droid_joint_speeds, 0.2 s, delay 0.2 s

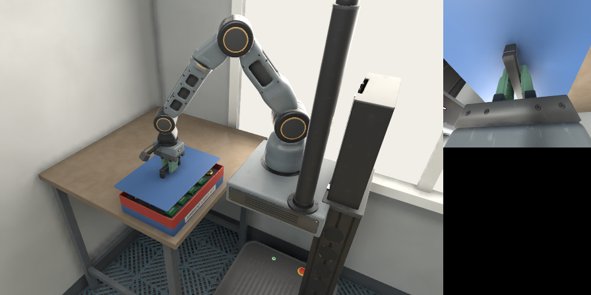R joints -28 29 118 0 33 119, 408 190 955, 0 0 -100, 100 0 0, 16. Torso joints 587. Base. Camera -175 855 1606, 41 -73 -55, -87 -50 1

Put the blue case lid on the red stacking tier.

[-0.01, -0.03, 0.04, -0.01, -0.02, 0.02, 1.00, 0.000, 0.000, 0.000, 0.00]
